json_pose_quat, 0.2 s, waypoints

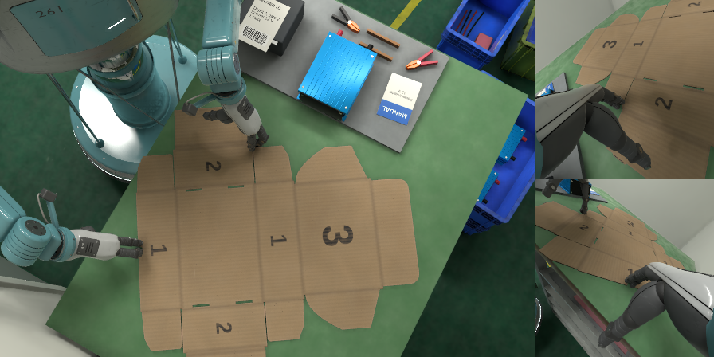R 468 -139 21, -20 9 -98, 62 78 -5, 96, tips 15 -12 123, 21 106 124, 4 106 125. L 356 178 36, -14 -32 -94, -77 -56 31, 96, tips 15 12 123, 21 -106 124, 4 -106 125. Base. Camera 754 96 1408, -19 8 -98, 40 92 0
{"right": {"position": [0.468, -0.139, 0.021], "rotation": [0.108, -0.332, -0.937, -0.012], "gripper": 0.096, "thumb": [0.015, -0.012, 0.123], "index": [0.021, 0.106, 0.124], "middle": [0.004, 0.106, 0.125]}, "left": {"position": [0.356, 0.178, 0.036], "rotation": [0.177, 0.884, -0.432, 0.006], "gripper": 0.096, "thumb": [0.015, 0.012, 0.123], "index": [0.021, -0.106, 0.124], "middle": [0.004, -0.106, 0.125]}, "base": [0.000, 0.000, 0.000]}

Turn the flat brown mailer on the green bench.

{"right": {"position": [0.471, -0.133, 0.018], "rotation": [0.107, -0.332, -0.937, -0.012]}, "left": {"position": [0.359, 0.170, 0.033], "rotation": [0.176, 0.885, -0.432, 0.007]}}
